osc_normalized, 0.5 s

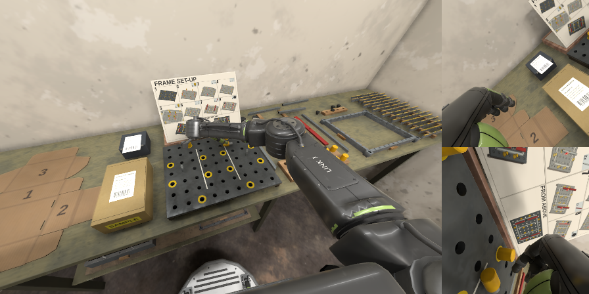R 627 -123 914, -2 -70 -72, 100 -4 0, 22, tips 15 21 124, 15 72 125, 6 44 74, -10 40 66, -22 39 60. L 303 431 1178, 0 0 -100, -100 0 0, 96, tips 15 12 123, 21 -106 124, 4 -106 125, -13 -107 122, -28 -104 102. Base. Head -10 45. Camera 103 -11 1390, 70 -13 -71, -18 -98 0

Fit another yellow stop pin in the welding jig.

[0.007, -0.001, -0.091, 0.000, 0.000, 0.000, 0.55, 0.000, 0.000, 0.000, 0.000, 0.000, 0.000, 0.000, 0.000, 0.000, 0.000, 0.000, 0.000, 0.000, 0.000, 0.000, 0.000, 0.000, 0.000, 0.000, 0.000, 0.000, -1.00, 0.000, 0.000, 0.000, 0.000, 0.000, 0.000, 0.000, 0.000, 0.000, 0.000, 0.000, 0.000, 0.000, 0.000, 0.000, 0.000, 0.000, 0.000, 0.000, 0.000]
